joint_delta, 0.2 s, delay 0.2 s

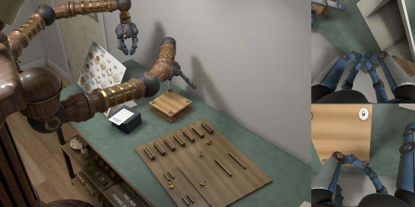R joints 5 79 -82 47 76 -88 -7, 867 3 77, 0 0 -100, 66 75 0, 15, tips 0 -17 163, 141 0 162, 0 18 163, -138 0 165. L joints 41 95 -89 78 94 -92 42, 805 284 238, 0 0 -100, -100 -8 0, 16, tips 0 18 179, 18 0 179, 0 -18 178, -18 0 179. Torso joints 293. Base. Camera -195 -1207 1193, 49 63 -60, 76 -65 -5

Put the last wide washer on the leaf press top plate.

R499495500497496505499497t500501499i500500500m500498499r497500497 L500500500500500500500501t500500500i500500500m500500500r500500500 B500500500
